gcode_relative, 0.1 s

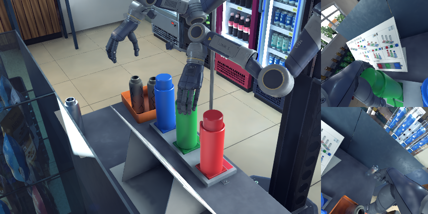R 567 -325 303, 0 0 -100, 100 2 0, 79, tips 15 0 124, 21 94 125, 4 93 125, -12 94 122, -28 94 107. L 463 -39 210, 0 0 -100, -76 -66 0, 86, tips 15 4 124, 21 -97 125, 3 -97 125, -13 -97 122, -28 -97 106. Base. Camera 955 801 844, -35 -75 -55, -89 45 -6

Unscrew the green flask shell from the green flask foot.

T1 G91 G1 X0.0 Y0.0 Z0.0 A0.0 B0.0 C0.0 S78.9
T2 G91 G1 X0.1 Y0.3 Z2.3 A-0.5 B0.0 C-4.8 S85.9
